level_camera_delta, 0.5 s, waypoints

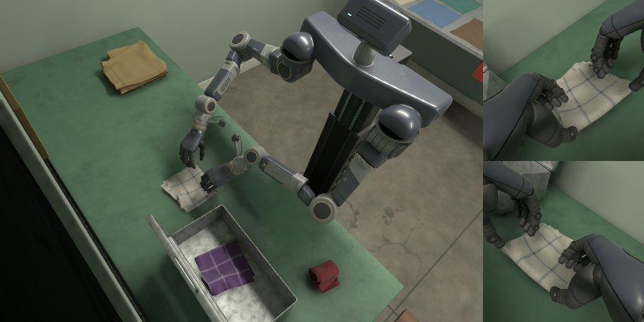R -70 1173 843, 14 96 -25, -58 -12 -80, 40, tips 15 19 124, 21 74 126, 4 74 125, -13 75 122, -28 77 110. L -5 1172 752, -21 96 17, 90 12 42, 43, tips 15 -18 125, 21 -76 125, 4 -76 126, -12 -76 122, -27 -78 109. Base. Camera 2041, 8 80 59, 100 -10 0

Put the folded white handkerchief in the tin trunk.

R500550503501501498499t500500500i500500500m500500500r500499500l500499500 L501550501502499497501t500500500i500500500m500500500r500500500l500500500 B500500500
